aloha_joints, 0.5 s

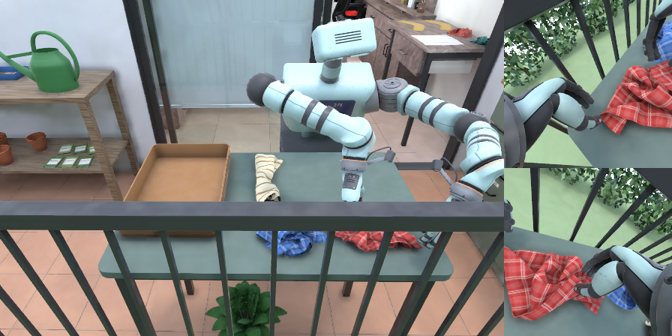R joints 136 36 -105 77 -113 80 -97, 675 4 884, 1 26 -97, 86 -49 -12, 25, tips 13 21 105, 18 58 105, 3 58 105. L joints 101 56 -60 64 121 -71 29, 732 154 877, -14 -31 -94, -91 42 0, 25, tips 13 -21 104, 18 -58 105, 4 -59 105. Torso joints 83. Base. Camera 1272 -225 1468, -81 -5 -59, -4 100 -2
[1.762, 0.974, -1.049, 1.116, 2.103, -1.246, 0.512, 0.31, 0.013, -0.021, 0.104, 0.018, -0.058, 0.105, 0.004, -0.059, 0.105, 2.374, 0.632, -1.825, 1.350, -1.980, 1.389, -1.686, 0.31, 0.013, 0.021, 0.105, 0.018, 0.058, 0.105, 0.003, 0.058, 0.105, 0.083, 0.000, 0.000, 0.000]

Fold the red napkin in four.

[1.760, 0.977, -1.049, 1.120, 2.099, -1.242, 0.514, 0.32, 0.013, -0.020, 0.104, 0.018, -0.059, 0.105, 0.004, -0.059, 0.105, 2.357, 0.609, -1.829, 1.327, -1.983, 1.399, -1.635, 0.31, 0.013, 0.021, 0.105, 0.018, 0.058, 0.105, 0.003, 0.058, 0.105, 0.083, 0.000, 0.000, 0.000]
